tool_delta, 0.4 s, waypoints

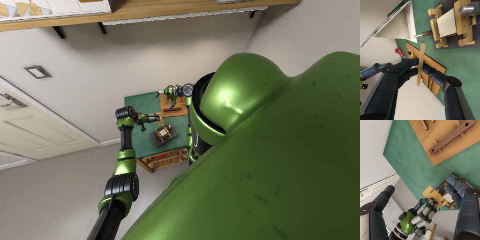R -109 620 540, -50 85 16, 79 52 -33, 107, tips 0 -62 146, 12 61 147, -12 61 147. L -155 690 446, 76 54 36, -60 80 5, 3, tips 0 11 144, 12 -9 146, -12 -9 146. Base. Head -54 57. Camera 1681, 0 84 54, 100 0 0

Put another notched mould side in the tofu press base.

R500500500500500500501t500499500i500501500m500501500 L516497503468544559498t500490496i500511495m500509496 B500500500
